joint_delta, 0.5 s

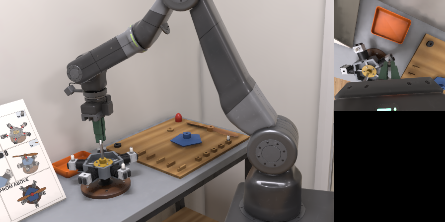R joints -1 35 81 0 64 -1, 570 -54 937, 0 0 -100, 3 -100 0, 8. Torso joints 405. Base. Camera -26 988 1424, 32 -89 -33, -94 -32 -6

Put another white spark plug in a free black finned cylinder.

R500511509500481500492 B500500500
